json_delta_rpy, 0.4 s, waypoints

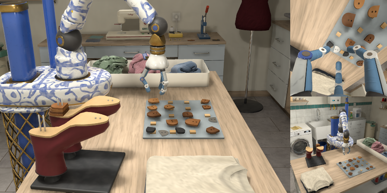R 440 -170 175, -2 0 -100, 100 6 -2, 51, tips 0 -34 146, 29 17 146, -29 17 147. Base. Camera 436 -1460 637, -3 93 -36, 100 3 -2

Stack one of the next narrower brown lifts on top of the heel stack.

{"arm": {"position": {"x": 106.2, "y": 76.4, "z": -69.4}, "rotation": {"roll": 0.1, "pitch": -0.4, "yaw": -17.5}, "thumb": {"thumb_x": 0.0, "thumb_y": -0.1, "thumb_z": 0.0}, "index": {"index_x": 0.2, "index_y": 0.1, "index_z": 0.0}, "middle": {"middle_x": -0.3, "middle_y": 0.2, "middle_z": 0.1}}, "base": {"forward": 0.2, "left": 0.0, "turn_left": 0.0}}
